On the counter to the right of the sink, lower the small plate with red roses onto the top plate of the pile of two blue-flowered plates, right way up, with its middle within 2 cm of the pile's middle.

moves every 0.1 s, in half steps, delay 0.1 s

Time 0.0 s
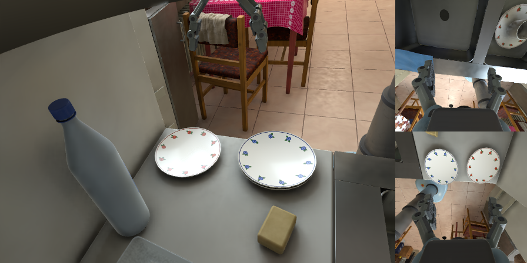C542 R504553363500600500403500526104e497455432 L668584277500600501403500526104e689539352

hold
R500502502500498500500
R494510503498490504500
R487522506497480508500
R479536509495468511500e504558533 L500498502
R475546509494458517500e508590549
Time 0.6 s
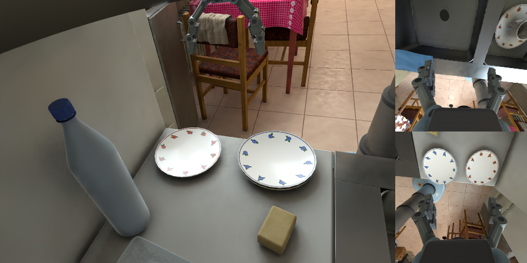C542 R502555364498600499402498519104e497458433 L668584277500600501403499526104e689539352

R475552509493454521500e516604550
R477550507495456524500e523600545
R483546504497460524500e530594538
R490538503499466522500
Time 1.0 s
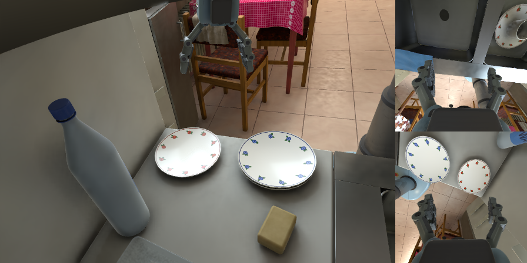C542 R497566366486599492402485487104e501478444 L668584277500600501403499526104e689538352

R492526501500476516500
R496514501501488510500
hold
hold
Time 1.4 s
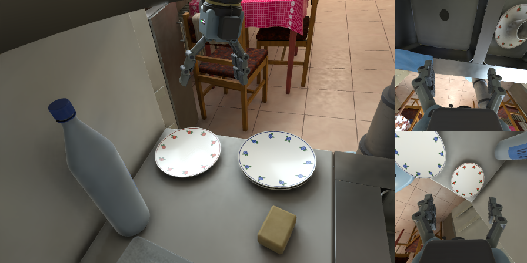C542 R495572367477597489408474470104e505491448 L668584277500600501403499526104e689539352

R502500500500500500500
hold
R498504500500498500472
R492522503500494502500
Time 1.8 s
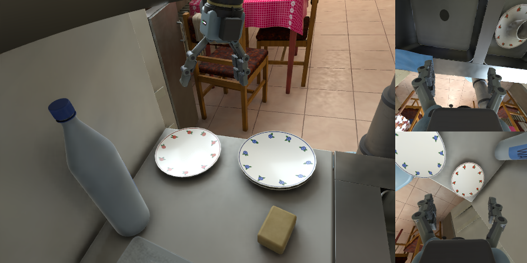C542 R496573367476596489409473469104e506492448 L668584277500600501403500526104e689539352

R487546506498492504460
R481576508497490506460
R479596509499488508464
R479606509499486508500
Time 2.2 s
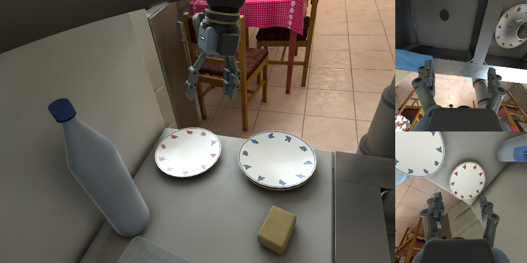C542 R493580368475596487411472465077e512503451 L668584277500600501403499526104e689539352

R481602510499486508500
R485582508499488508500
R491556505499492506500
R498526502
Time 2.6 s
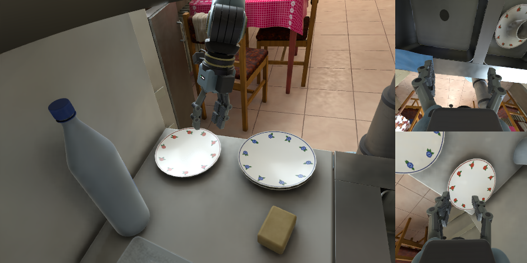C542 R489604370471594484417467455048e526522450 L668584277500600501403500526104e689539352

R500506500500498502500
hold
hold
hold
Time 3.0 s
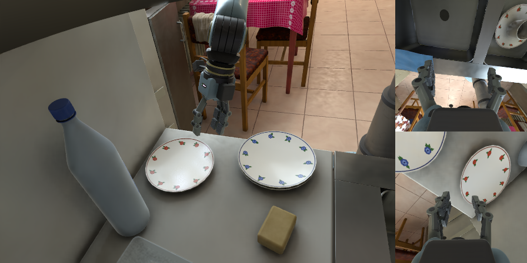C542 R489608370470594484418466453048e528524450 L668584277500600501403500526104e689539352

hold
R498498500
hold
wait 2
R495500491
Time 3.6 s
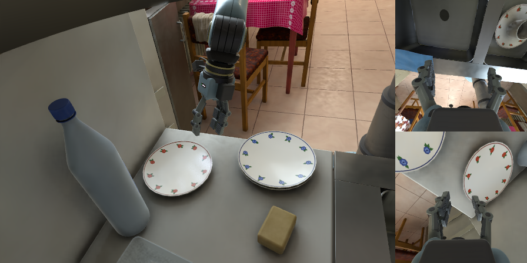C542 R489608370470594483418466453048e528524450 L668584277500600501403500526104e689539352

R491502479498500500500
R486506464
R484508454500502500500
R485512458500502500500
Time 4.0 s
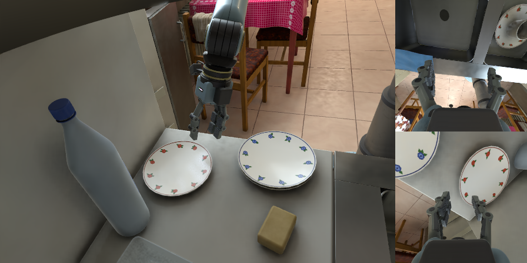C542 R487608365470594483418466454048e529526445 L668584277500600501403500526104e689539352

R490516470
R494520487
R498522498
R500524502
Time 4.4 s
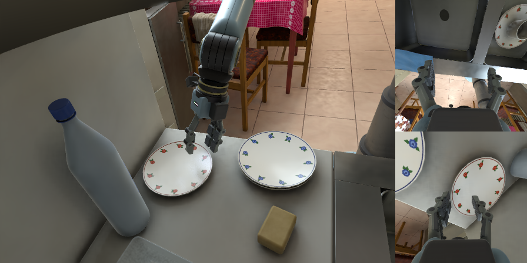C542 R484612358471594483418466454048e532531437 L668584277500600501403500526104e689539352

R500524500
R498522500
R500518500
R498516500500500500460
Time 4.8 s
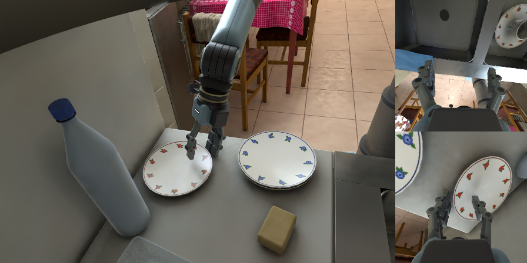C542 R485616359471594483418466454048e534533434 L668584277500600501403499526104e689539352

R496514500498500502460
R494512497498500502460
R494510499498500502460
R494506499498500502471
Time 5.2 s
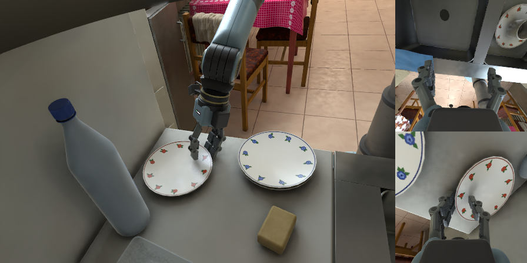C542 R485618359471594483418467454027e535534434 L668584277500600501403499526104e689539352

R498508502
hold
hold
R498506502495500509500
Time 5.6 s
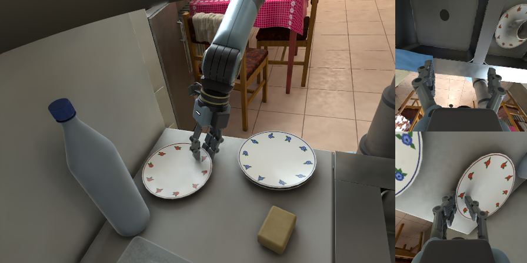C542 R485618358470594482418465454017e535534434 L668584277500600501403499526104e689539352

R500506502490500519500
R504504502485500526500
R506498503482500530500
R506484501482500530500
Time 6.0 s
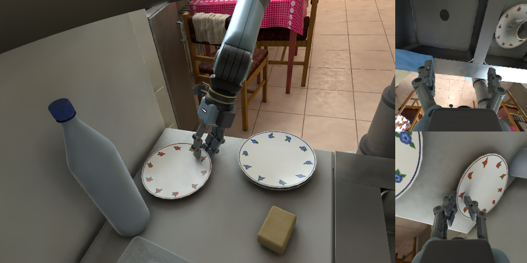C542 R485617359457587476424451458013e539535439 L668584277500600501403499526104e689539352

R504466499482500530500
R502448498482498532500
R500436496480498534500
R495430491480500534500
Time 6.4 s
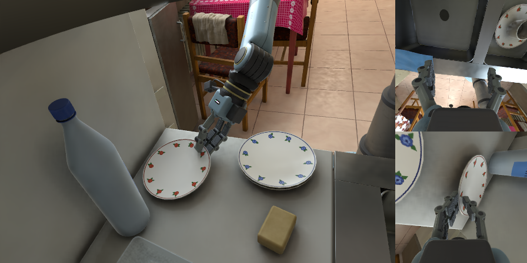C542 R485611359438570465439429466006e545537446 L668584277500600501403499526104e689539352

R493426489480500534500
R509426493482498532500
R531428496482496530500
R557440499487494521500
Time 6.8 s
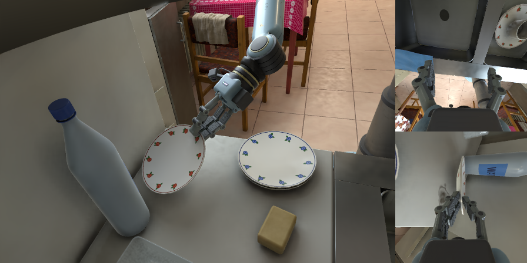C542 R485596357424548456458412476006e548536452 L668584277500600501403500526104e689539352

R578456502493492511500
R591476501497492506500
R593490499498490504500
R595496498498490502500
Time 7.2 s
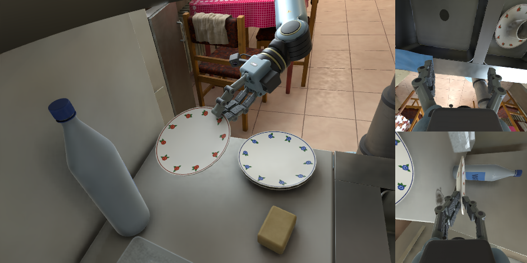C542 R500587357422538450468408480006e559537459 L668584277500600501403500526104e689539352

R595500500500490500500
R595502500500490500500
R593504497500490502500
R585508498500490502500
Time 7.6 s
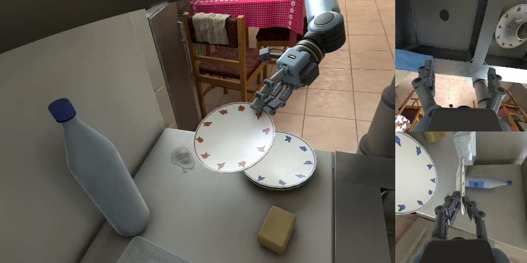C542 R520586357426538444469407478006e578539462 L668584277500600501403500526104e689539352

R571512499498492500500
R546510500498494500500
R526506499500496500500
R512504499
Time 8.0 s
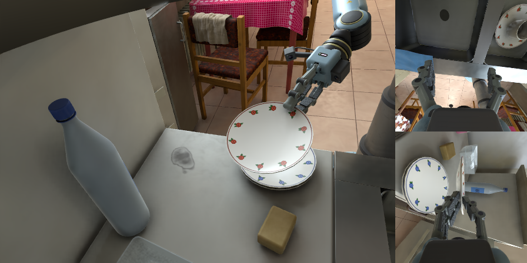C542 R535588356429538441471407477006e594538463 L668584277500600501403500526104e689539352

hold
hold
hold
R502518502498500502500
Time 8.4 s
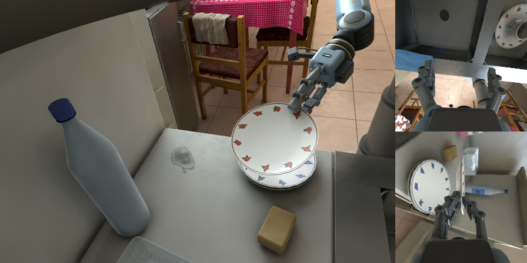C542 R537589356430538440471408476006e596538463 L668584277500600501403500526104e689539352

R505540507
R509544509
R511538511500500500500
R510532513
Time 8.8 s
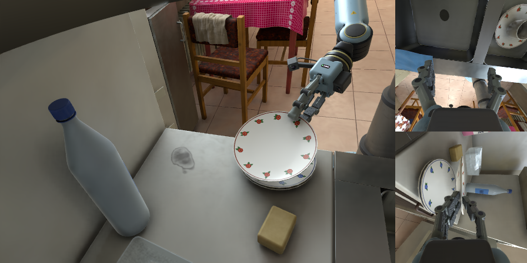C542 R538597358430537440471407476006e596539461 L668584277500600501403500526104e689539352

R510526513502500500500
R509520509
R507516507502500498500
R503516504505500495500
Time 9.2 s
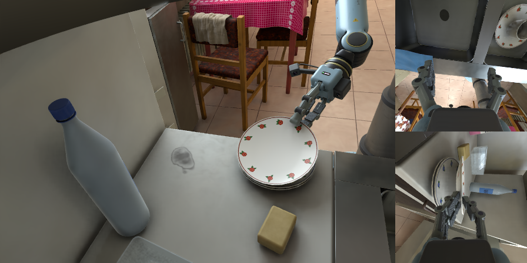C542 R540602360430539440471408475006e597539461 L668584277500600501403500526104e689539352

R501518504507500491500
R501520504514500484500
R502522502519502478500
R502522502521502474500
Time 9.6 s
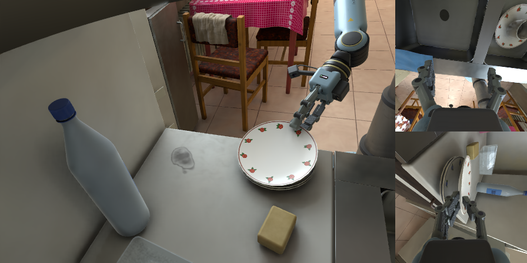C542 R541606361434550444462413468006e596539461 L668584277500600501403499526104e689539352

R502520502523500475500
R502518500521498474500
R500514500519500474500
R500510500519500478500
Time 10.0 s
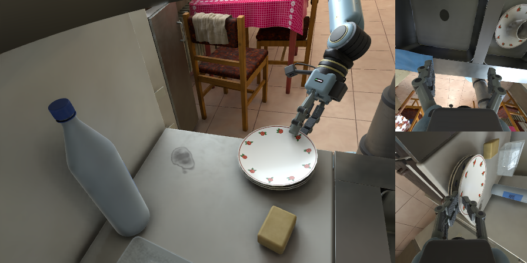C542 R541610361445569453447427456007e591540460 L668584277500600501403499526104e689539352

R500508500516500482500
R500506500509500489500
hold
hold
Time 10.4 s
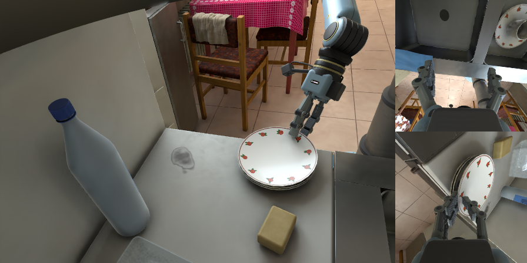C542 R541611361452577459441437450009e586542458 L668584277500600501403499526104e689539352

R502506502502500498510
R503506504502500498519
R505506507
R509506511
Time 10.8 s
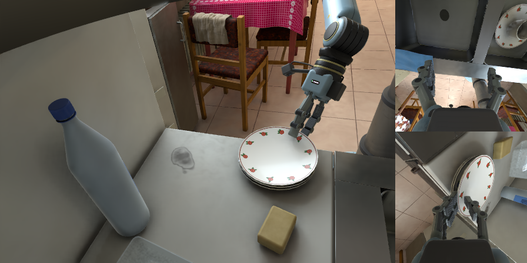C542 R541611361452578459441437450016e586542458 L668584277500600501403499526104e689539352

R514504516
R518496518
R519480523
R521468529500500500525
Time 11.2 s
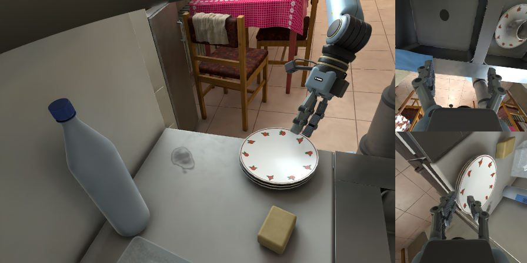C542 R544611363453578459440438449028e589541460 L668584277500600501403500526104e689539352

R518452536
R513438542500500500540
R511436540500500500536
R508442531500500500540
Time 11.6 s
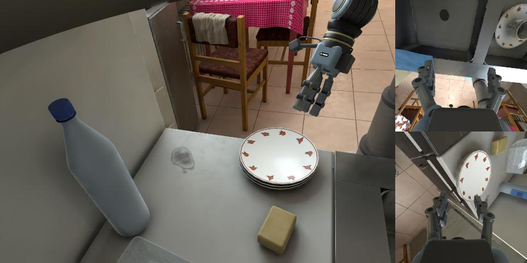C542 R548599372453578460440438449064e593535469 L668584277500600501403499526104e689539352

R505458521500500500533
R502472512
hold
R500496502
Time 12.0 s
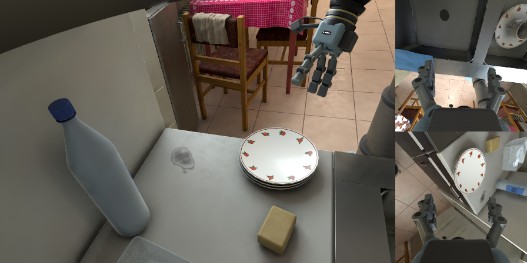C542 R549591376453578460440438449104e595531475 L668584277500600501403499526104e689539352

hold
hold
hold
hold
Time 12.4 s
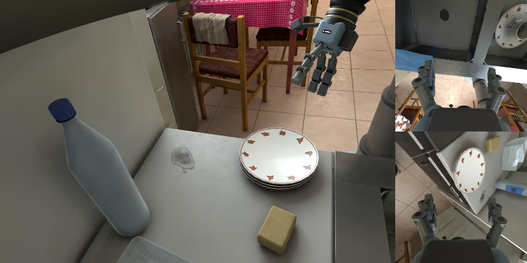C542 R549591376453578460440438449104e595530475 L668584277500600501403500526104e689539352

hold
hold
hold
hold
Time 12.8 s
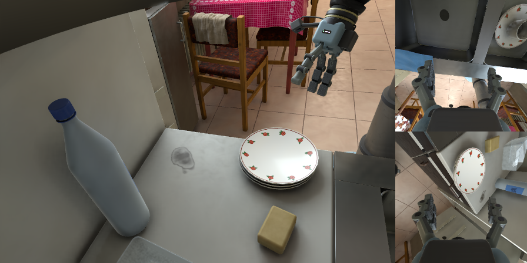C542 R549591376453578460440438449104e595530475 L668584277500600501403500526104e689539352

done
